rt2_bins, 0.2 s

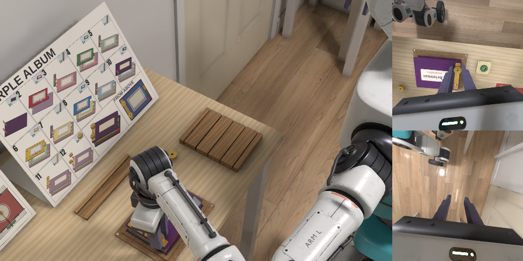R 320 -360 989, 0 0 -100, 100 5 0, 42. L 357 465 873, 0 0 -100, -30 95 0, 24. Base. Camera -36 867 1915, 37 -51 -77, -80 -59 0

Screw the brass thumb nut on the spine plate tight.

0 128 128 128 128 128 128 172 128 128 128 128 129 49 228 128 128 128
